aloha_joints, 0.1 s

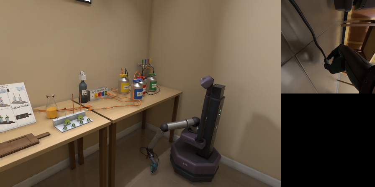R joints -49 100 -14 59 -103 -74 -41, 282 419 43, -15 71 -69, -98 -21 0, 1, tips 14 36 124, 16 60 126, 7 44 66, -10 40 58, -21 39 53. Torso joints 163. Base. Camera -485 1684 1390, 59 -74 -30, -77 -64 7
[-0.853, 1.748, -0.241, 1.036, -1.790, -1.283, -0.713, 0.02, 0.014, 0.036, 0.124, 0.016, 0.060, 0.126, 0.007, 0.044, 0.066, -0.010, 0.040, 0.058, -0.021, 0.039, 0.053, 0.163, 0.000, 0.000, 0.000]

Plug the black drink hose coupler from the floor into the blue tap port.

[-0.862, 1.550, -0.221, 1.317, -1.759, -1.263, -0.878, 0.00, 0.016, 0.048, 0.120, 0.018, 0.043, 0.120, 0.007, 0.044, 0.063, -0.010, 0.041, 0.056, -0.021, 0.040, 0.052, 0.163, 0.000, 0.000, 0.000]
